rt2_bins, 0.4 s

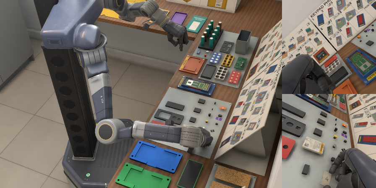R 480 -364 760, -12 8 -99, 52 85 1, 15, tips 17 25 106, 17 66 108, 6 43 73, -10 40 65, -21 39 58. L 412 118 882, 27 -12 -95, -86 41 -30, 0, tips 21 -44 81, 18 -48 125, 6 -44 74, -10 -40 66, -22 -38 59. Base. Camera 439 -1351 1992, -11 72 -69, 99 10 -6

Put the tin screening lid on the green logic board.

0 128 128 128 128 128 128 255 128 129 128 128 127 128 128 128 126 128 128 126 128 128 127 128 128 128 128 128 128 255 128 128 128 128 128 128 128 128 128 128 128 128 128 128 128 128 128 128
